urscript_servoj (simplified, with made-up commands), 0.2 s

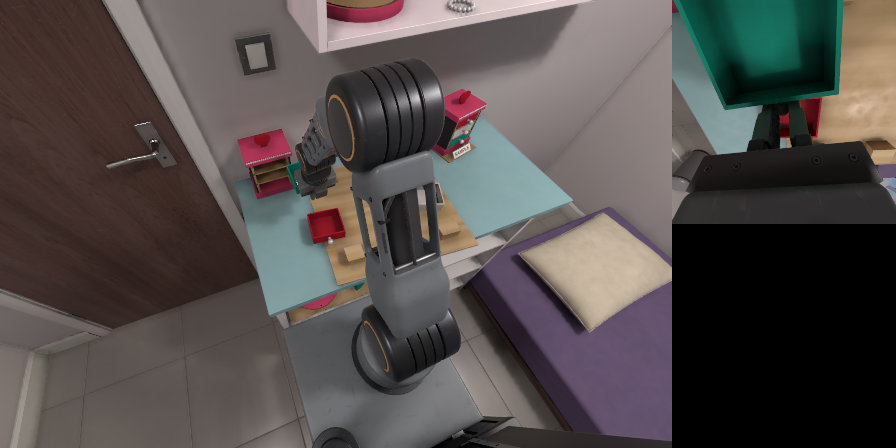R joints -2 25 118 -5 22 5, 506 7 927, 27 -3 -96, 2 -100 3, 14. Torso joints 521. Base. Camera 6 141 1536, 51 -20 -83, -37 -93 0
servoj([-0.0289, 0.4316, 2.0601, -0.0920, 0.3815, 0.0849])
rq_move(217)
set_torso([0.521])
set_base([0.000, 0.000, 0.0000])

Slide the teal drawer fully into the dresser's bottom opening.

servoj([-0.0295, 0.4339, 2.0461, -0.0183, 0.3979, 0.0335])
rq_move(229)
